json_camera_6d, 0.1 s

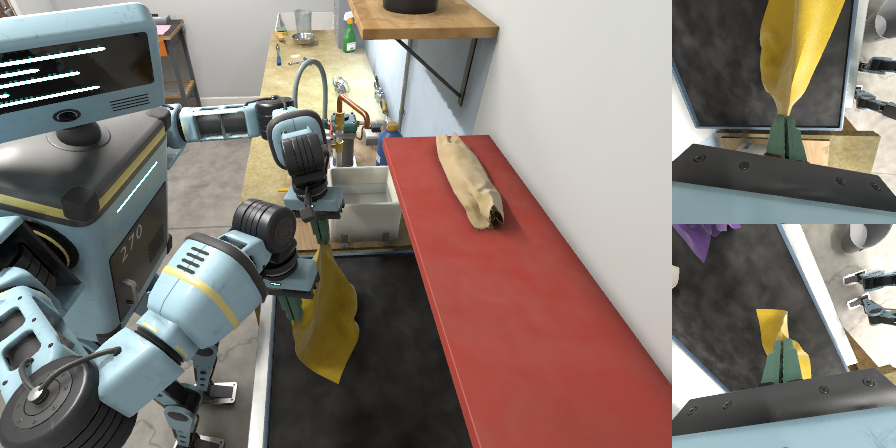R -74 160 697, 14 76 63, -96 -5 28, 2. L -28 30 838, 16 76 63, -96 -4 29, 2. Base. Camera 746, 0 -74 -67
{"right": {"position": [-0.074, 0.160, 0.697], "rotation": [-0.240, 0.648, -0.723, -0.960, -0.048, 0.275], "gripper": 0.002}, "left": {"position": [-0.028, 0.030, 0.838], "rotation": [-0.244, 0.648, -0.722, -0.957, -0.040, 0.287], "gripper": 0.002}, "base": [0.000, 0.000, 0.000]}

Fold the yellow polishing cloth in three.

{"right": {"position": [-0.069, 0.142, 0.688], "rotation": [-0.145, 0.661, -0.737, -0.972, 0.044, 0.231], "gripper": 0.004}, "left": {"position": [-0.041, 0.008, 0.831], "rotation": [-0.150, 0.663, -0.733, -0.971, 0.042, 0.236], "gripper": 0.000}, "base": [0.000, 0.000, 0.000]}
